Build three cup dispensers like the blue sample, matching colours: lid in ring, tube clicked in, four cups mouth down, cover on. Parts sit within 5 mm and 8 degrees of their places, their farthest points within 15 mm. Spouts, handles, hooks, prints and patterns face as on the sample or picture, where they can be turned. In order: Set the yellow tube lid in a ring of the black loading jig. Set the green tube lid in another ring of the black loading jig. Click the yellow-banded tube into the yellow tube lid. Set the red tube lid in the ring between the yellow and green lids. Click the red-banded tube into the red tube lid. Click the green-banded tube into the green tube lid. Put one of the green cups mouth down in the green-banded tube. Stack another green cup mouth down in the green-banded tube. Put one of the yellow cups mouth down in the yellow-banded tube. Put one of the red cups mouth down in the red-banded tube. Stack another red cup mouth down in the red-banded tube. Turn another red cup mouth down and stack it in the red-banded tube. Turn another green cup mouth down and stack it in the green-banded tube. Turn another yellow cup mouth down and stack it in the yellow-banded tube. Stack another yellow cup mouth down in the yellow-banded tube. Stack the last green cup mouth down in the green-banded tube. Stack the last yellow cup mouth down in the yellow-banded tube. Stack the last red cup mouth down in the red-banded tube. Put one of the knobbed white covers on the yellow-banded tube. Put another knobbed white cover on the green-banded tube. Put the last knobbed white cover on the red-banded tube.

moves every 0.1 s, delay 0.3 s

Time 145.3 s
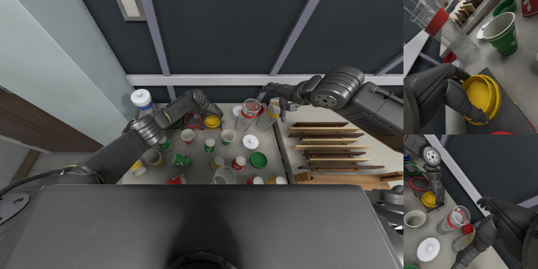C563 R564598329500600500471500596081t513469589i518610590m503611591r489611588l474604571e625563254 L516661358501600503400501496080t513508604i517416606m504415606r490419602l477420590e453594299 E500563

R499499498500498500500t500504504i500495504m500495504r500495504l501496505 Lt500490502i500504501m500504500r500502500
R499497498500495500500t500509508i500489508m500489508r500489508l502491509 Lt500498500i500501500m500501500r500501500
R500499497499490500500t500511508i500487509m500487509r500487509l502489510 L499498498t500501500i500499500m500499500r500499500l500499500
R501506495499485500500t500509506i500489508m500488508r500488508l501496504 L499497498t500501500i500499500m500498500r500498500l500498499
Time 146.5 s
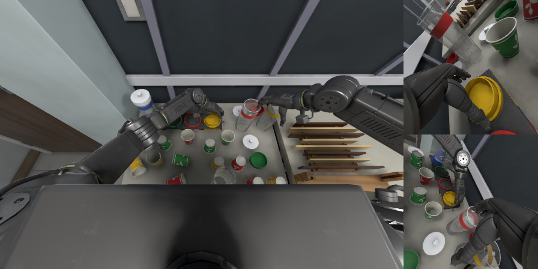C563 R565609325501600497434503575081t513482600i518592602m504594602r489595600l476592582e626560250 L515655358501600504400501492081t513514602i517412605m503409604r490409601l476412586e447594299 E500563

R506540476500479501500t500501501i500501500m500501500 L459445484499484500500t500499501i500495499m500501500l500500501
R508546471501481501500t500497499i500503499 L457446485499483500500t500494501i500496499m500502500l500502501
R509550467501483500500 L455449485499481500500t500499500m500502500l500499500
R509552465502486500500 L452450486499481499500t500497500i500497499m500502500l500501501
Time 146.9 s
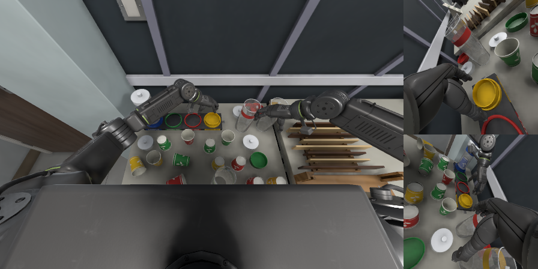C563 R567621319501600497416502555081t513484600i518594602m504594603r489595600l476592582e627560248 L504636353501600504403502475075t513505605i517420607m503415605r490416602l476414587e427594296 E500563

R508552464502488500500 L450452487498480499500t500493501i500501500m500503500
R508551464502490500500 L448453488498480500500t500486502i500504501m500504500e456478485
R507548467501490500500 L448454488498480500500e455468486
R505543476501490500500 L448454489499480500500t500492500e455463485
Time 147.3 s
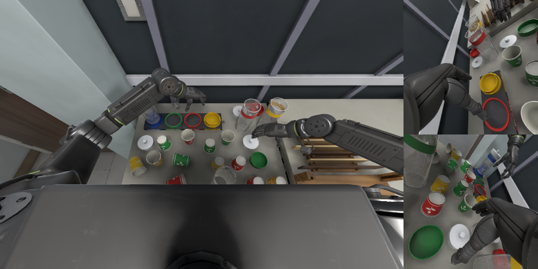C563 R570639308500600499408501539081t512485601i518594602m504595603r489595600l476592582e627561245 L488619349501600504411502454071t513501606i517418606m503416605r490416602l476416588e410590291 E500563

R502533486500491500500 L448453489499480500500t500513498i501495498m500498500e456458483
R501519493500494500500 L448453489498480500500i501493498e459455481
L448452490498481500500i500496498e463453479
L449452490498481500500e467455476
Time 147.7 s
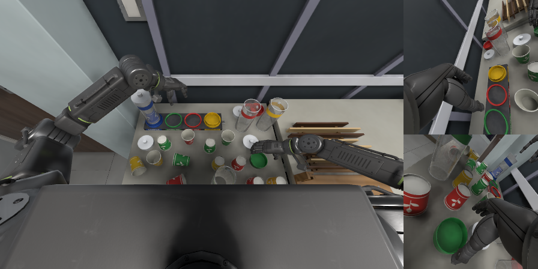C563 R572655299500600500404500528081t513485601i518594602m504595603r489595600l476592582e626567244 L470603345500600503425502433058t513491607i517421607m503419605r490416602l476416588e394578286 E500563

L452455491499482499500t500502499e473459475
L459462492499484499500e479468477
L469471494499488500500i500497499
L482484496
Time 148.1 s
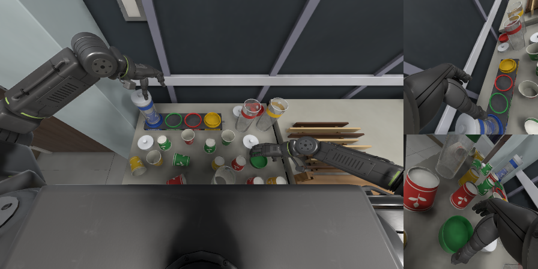C563 R573657298500600500403500525081t513485601i518594602m504595603r489595600l476592582e625569244 L453587342500600501442501418073t513504605i517421607m503417605r490416602l476416588e382562278 E500563

R500500500 L492493498
L498498499500499500500i501497499
hold
hold
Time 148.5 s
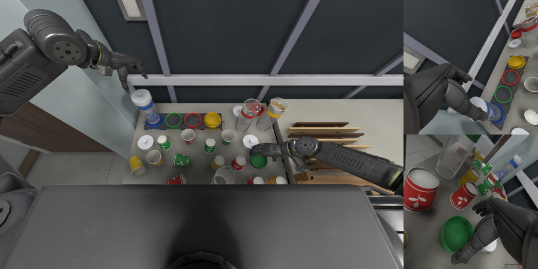C563 R573657298500600500403500525081t513485601i518594602m504595603r489595600l476592582e625569244 L445580341500600500451500413073t513504604i517421607m503417605r490416602l476416588e378557273 E500563

hold
R500509499
R500518499
R500525499
R500525499t500503502i500497502m500496502r500497502l500497503
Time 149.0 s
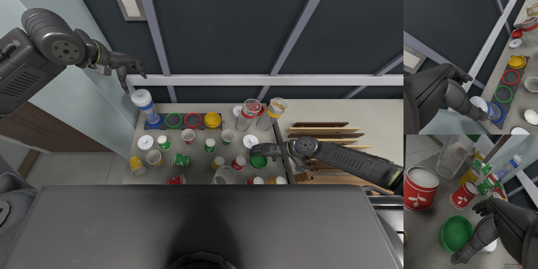C563 R573657298500600500403500525081t513485601i518594602m504595603r489595600l476592582e625569244 L445579341500600501452501412072t513504604i518422607m503417605r490416602l476416588e378557273 E500563

R500518499t500505503i500495503m500494503r500494502l500495504
R500509499t500506503i500493503m500494502r500494502
R500503499501499499500t500506502i500493502m500494501r500494501l500495503
Rt500505501m500495500r500494500
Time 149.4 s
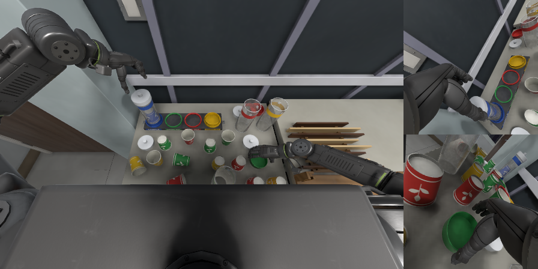C563 R573665298500600500403500525081t512486602i518593602m504593604r489593601l476591583e622576244 L445579341500600501452501412072t513504604i518422607m503417605r490416602l476416588e378557273 E500563

Rm500495500r500495500
Rt500498500m500495500r500495500
Rt500506501i500496501m500499500r500495500l500498501
Rt500513503i500493502l501495503
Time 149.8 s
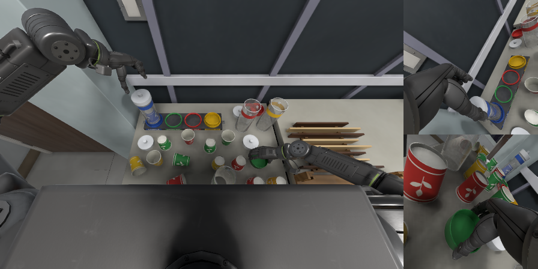C563 R573667298500600500403500524081t513491604i518587605m504586605r490585602l476585587e622577244 L445579341500600501452501412072t513504604i518422607m503417605r490416602l476416588e378557273 E500563

Rt500521504i500491502m500499501
Rt500520503i500490502m500496501r500497500
hold
Rt500517502i499489502m500495500
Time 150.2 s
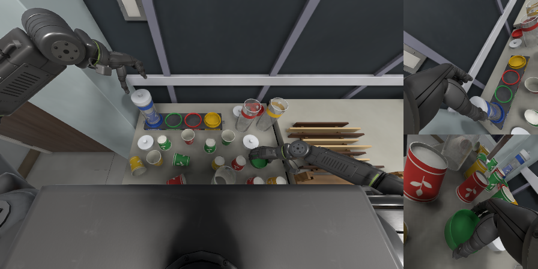C563 R573667298500600500403500524080t513493604i518586605m504586605r489581602l477581589e622577244 L445579341500600501452501412072t513504604i518422607m503417605r490416602l476416588e378557273 E500563

hold
R499497499500501500500r501496501
R499485499500502500500
R498470500500503500500
R495454503500504500500
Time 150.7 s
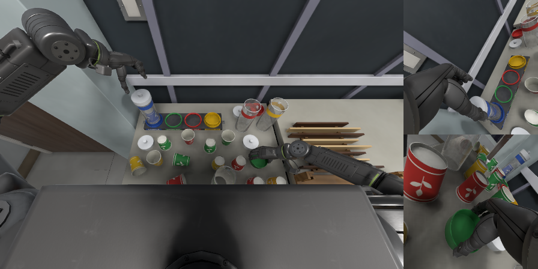C563 R573666298501600500403500525079t513493604i518585605m503585605r489581602l477580590e622577244 L445579341500600501452501412072t513504604i518422607m503417605r490416602l476416588e378557273 E500563

R488445505500505500500t499518502r500498500
R478444511500506500500
R468450517500506501500
R458461522500506501500
